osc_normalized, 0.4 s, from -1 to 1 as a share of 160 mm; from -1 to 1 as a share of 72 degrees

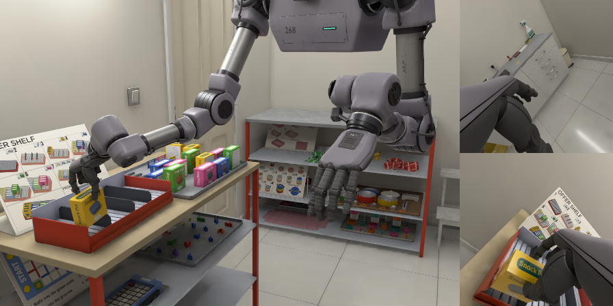R 536 -407 160, -12 -12 -98, 27 -96 9, 24, tips 16 19 125, 23 72 126, 5 45 63, -12 43 56, -28 40 51. L 380 280 268, 0 0 -100, -100 0 0, 96, tips 15 12 123, 26 -105 124, 5 -106 125, -16 -106 122, -40 -102 103. Base. Camera 1042 688 558, -67 -70 -25, -72 70 -1

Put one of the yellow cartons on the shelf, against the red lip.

[-0.062, -0.003, -0.218, 0.036, -0.088, -0.001, 0.81, -0.002, -0.013, 0.000, 0.000, 0.007, 0.000, 0.000, 0.000, 0.000, 0.000, 0.000, 0.000, 0.000, 0.000, 0.000, 0.000, 0.000, 0.000, 0.000, 0.000, 0.000, -1.00, 0.000, 0.000, 0.000, 0.000, 0.000, 0.000, 0.000, 0.000, 0.000, 0.000, 0.000, 0.000, 0.000, 0.000, 0.000, 0.000, 0.000, 0.000]
